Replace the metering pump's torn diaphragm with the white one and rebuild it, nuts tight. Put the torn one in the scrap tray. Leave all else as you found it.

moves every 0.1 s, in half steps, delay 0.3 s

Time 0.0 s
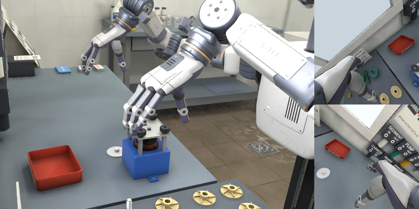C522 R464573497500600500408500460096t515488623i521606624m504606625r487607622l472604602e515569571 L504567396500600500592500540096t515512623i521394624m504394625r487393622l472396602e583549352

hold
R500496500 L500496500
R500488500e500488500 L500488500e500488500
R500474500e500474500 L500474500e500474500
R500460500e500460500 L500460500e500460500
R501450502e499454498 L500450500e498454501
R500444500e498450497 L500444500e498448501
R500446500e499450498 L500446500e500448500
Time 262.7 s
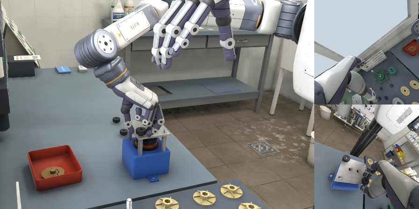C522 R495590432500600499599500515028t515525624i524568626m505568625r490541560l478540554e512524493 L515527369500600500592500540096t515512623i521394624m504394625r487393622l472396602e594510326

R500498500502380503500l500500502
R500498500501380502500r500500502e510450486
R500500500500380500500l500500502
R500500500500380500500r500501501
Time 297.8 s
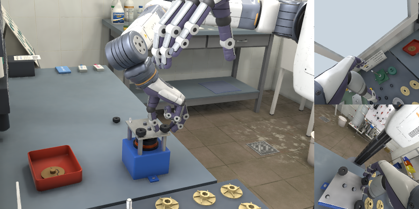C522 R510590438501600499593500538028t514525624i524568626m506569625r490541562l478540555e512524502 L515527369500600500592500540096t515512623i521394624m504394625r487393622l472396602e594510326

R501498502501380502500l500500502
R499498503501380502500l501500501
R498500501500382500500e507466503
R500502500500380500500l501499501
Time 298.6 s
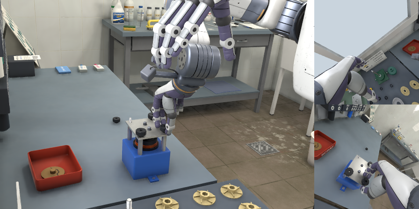C522 R510590438500600499452500588029t514525624i524569626m506569625r490541566l479539560e515506487 L515527369500600500592500540096t515512623i521394624m504394625r487393622l472396602e594510326

R499500503500382500500
R501500502500382500500e511506616
R500500500500382500500e517520629
R499500503498382501500
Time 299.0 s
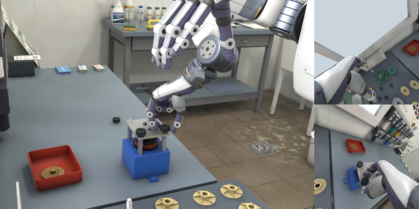C522 R510590438501600500403501524029t514525624i524569626m506569625r490541566l479539560e515502500 L515527369500600500592500540096t515512623i521394624m504394625r487393622l472396602e594510326

R498500504498386501500
R497500502497394499500e532480565
R494500499497424499500
R496498498497464499500
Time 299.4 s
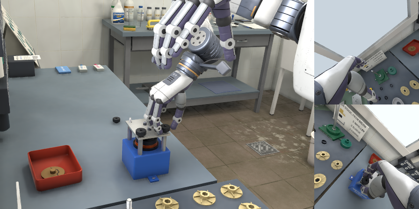C522 R511590438500600501417501445029t514525624i524569626m506569625r490541566l479539560e519504523 L515527370500600500592500540096t515512623i521394624m504394625r487393622l472396602e594510326

hold
hold
R496500501500502500500
Rt501507501i500494500m500495500
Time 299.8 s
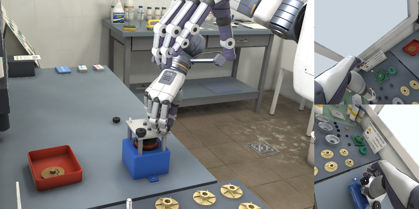C522 R510590438500600500448500414029t514525624i524569626m506569625r490541566l479539560e523500532 L516527369500600500592500540096t515512623i521394624m504394625r487393622l472396602e594510326

R498500501500502500500t501509501e500508507
R500500500500504500500t500504500i500494500m500495500e498520508
R501500502500506500500t500502499i499498499e499518513
R498500501500510500500t501510497i499494498m500496498r500500499l500501499e497524509
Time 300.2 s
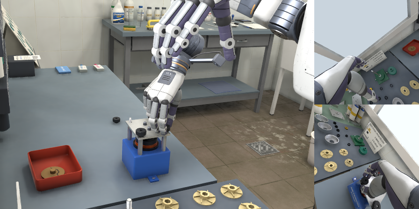C522 R510590438500600500448500415023t515528625i524566626m506566625r490541566l479539560e523500532 L515527370500600500592500540096t515512623i521394624m504394625r487393622l472396602e594510326

R500500500500524500500t502519494i498490497m499492496r500500497l500500497e493538507
R500500500500546500500t503524492i498487496m499489495l501500497e487556502
R500500500500578500500t503519494i498490497m500493497r500500497l501500497
R499500498500604500500t503515495m500494498r500500497l501501497
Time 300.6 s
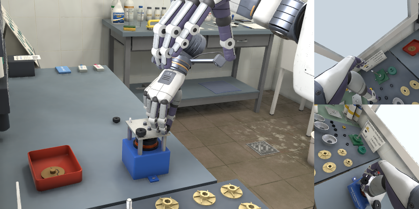C522 R510590438500600500443500418019t515531624i524564625m506564625r490541565l479539559e523504533 L515527369500600500592500540096t515512623i521394624m504394625r487393622l472396602e594510326

R499500496500616500500
R498500497501620502500t503518494i498489497m500494498r500500497l500500498
R498500497503622501500t504521492i498488496m500493497l500500498e472498374
R498500497503620501500t505523492m500493497r500501497l500500498
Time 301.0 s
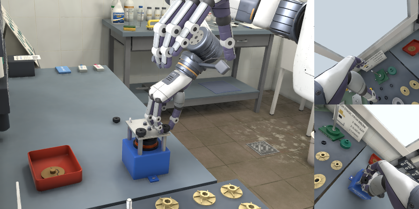C522 R510590438501600499408500462017t514532624i524564626m506562625r490541561l479540555e518513528 L516527370500600500592500540096t515512623i521394624m504394625r487393622l472396602e594510326

R496500498502620499500l500501498e495484392
R496500498500620500500r500501498e504472403
R494498499501622502500r500501498l500501499
R494498499503622501500
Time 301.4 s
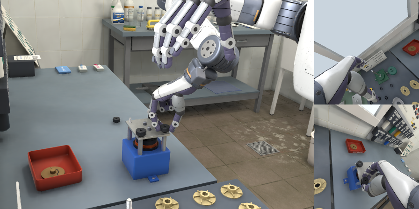C522 R510590438500600500410500543016t513531624i524563625m506562624r490541558l479540553e513514505 L516527369500600500592500540096t515512623i521394624m504394625r487393622l472396602e594510326

R493500500501620497500
R493500500499620498500
R492498503500620500500
R492498503500622500500t508523492m500492497r499501500l500501500
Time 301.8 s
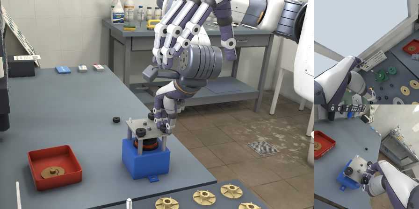C522 R510590438500600500472500596016t513531624i524563625m506562625r490542556l478541551e513514490 L516527369500600500592500540096t515512623i521394624m504394625r487393622l472396602e594510326

R492500503500620500500
R493500504498622501500
R493498504498622501500
R495498506498624501500e500506578
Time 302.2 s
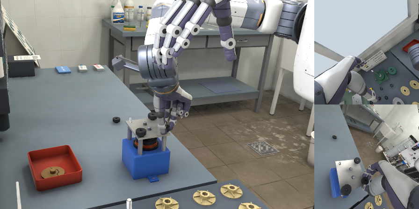C522 R510590437500600500551500586016t512532624i524563625m506563625r490543556l478542551e512521489 L516527369500600500592500540096t515512623i521394624m504394625r487393622l472396602e594510326

R495500506497624499500e505498593
R495500506497622499500
R497498507497622499500t508522492i497487496
R497498507498620501500
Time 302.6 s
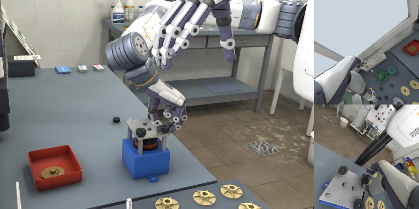C522 R510590438499600501598500519016t513532624i524563625m506563625r489543556l478542551e512524500 L515527369500600500592500540096t515512623i521394624m504394625r487393622l472396602e594510326

R499500506498620501500
R499500506498618501500
R502498506497608499500
R501498504498598501500e530456555
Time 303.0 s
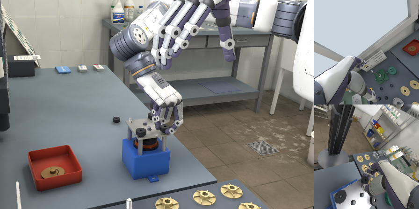C522 R509590438500600501580501440016t515532624i524564626m506563625r489543556l478542551e515523520 L515527369500600500592500540096t515512623i521394624m504394625r487393622l472396602e594510326

R502498503498572501500
R502498503497538499500
hold
hold
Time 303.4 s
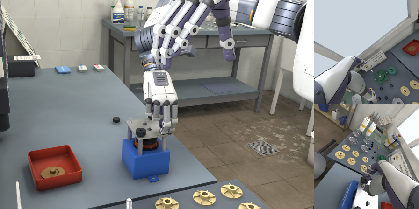C522 R509590438500600501521501402016t516533624i524565626m506563625r489543556l478542551e521518535 L515527369500600500592500540096t515512623i521394624m504394625r487393622l472396602e594510326

hold
R501500502500500500500t504521493i498485495
hold
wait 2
R501498502498498501500t504518494i497487496m500493497
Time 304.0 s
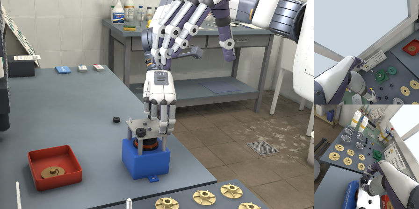C522 R509590438501600500511500401016t516533624i524565626m506563625r489543556l478542551e522515537 L515527369500600500592500540096t515512623i521394624m504394625r487393622l472396602e594510326

R500498500499492503500t501508498i499495499m500497499
R500498500499476503500t500499500i500501500m500501500
R500498500498456501500t500497500i500503500m500503500
R500500500500426500500t500496500i500504500m500505500e479542466
R498500501500400500500t500493500i500504500m500505500r500499502l501498502
R499500498500384500500t499495500i499502500m500505500r500498506l500499503
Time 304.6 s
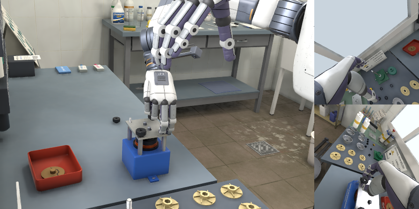C522 R509590438500600500518500402018t516532625i525566626m506563625r489543556l478542551e522516537 L515527369500600500592500540096t515512623i521394624m504394625r487393622l472396602e594510326

R498500497500380500500i499500499m500502500r500499505l501498505
R498500497500380500500m500499500l500499504
R499500498502380499500r500500502
R500500500501380502500r500500502l500500502
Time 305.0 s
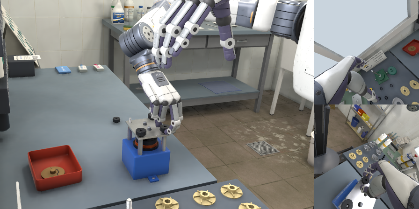C522 R509590439500600500572500431030t515525625i525570626m506570625r490541559l478541553e517524527 L515527370500600500592500540096t515512623i521394624m504394625r487393622l472396602e594510326

R500500500501380502500e490490400
R499500498501378502500r500500502l501500502e497478410
R499500498502378503500e503450416
R499500498502382503500e511426427
